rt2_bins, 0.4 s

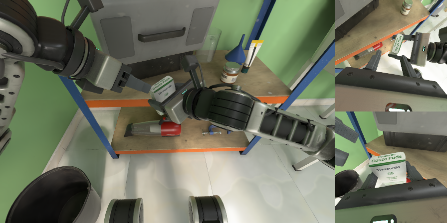R 433 2 111, 72 56 -42, 67 -73 18, 71. L 393 61 183, 48 -51 -71, -70 -71 4, 54. Camera 120 -3 373, 68 -2 -73, -3 -100 0

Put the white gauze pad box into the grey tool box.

0 124 139 128 127 128 134 98 129 119 134 130 127 125 130
